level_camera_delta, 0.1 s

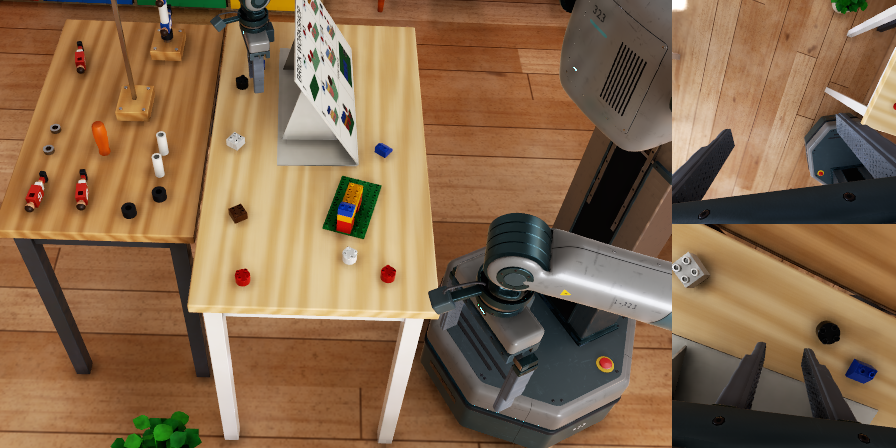R -137 1299 1453, 0 100 0, -27 0 96, 45. L 238 961 516, 0 100 0, -44 0 90, 128. Base. Camera 1365, 4 79 61, 100 -5 0

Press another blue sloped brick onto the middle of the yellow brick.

R500505572501515500500 L500500500 B500500500
